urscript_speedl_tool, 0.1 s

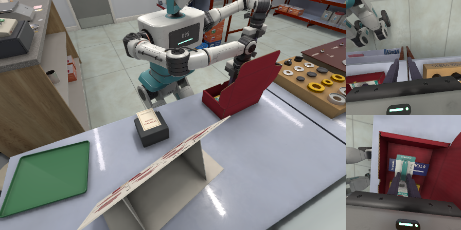R 290 563 672, 0 100 0, 49 0 -87, 22. L 421 486 926, 0 100 0, 87 0 49, 32. Base. Camera 603, -2 73 69, 100 3 0

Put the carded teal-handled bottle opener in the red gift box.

speedl(in_tool([0.000, 0.008, 0.021, 0.00, 0.00, 0.00]), a=5) # right
rq_move(176) # right
speedl(in_tool([0.000, 0.000, 0.000, 0.00, 0.00, 0.00]), a=5) # left
rq_move(192) # left
set_base([0.000, 0.000, 0.00])
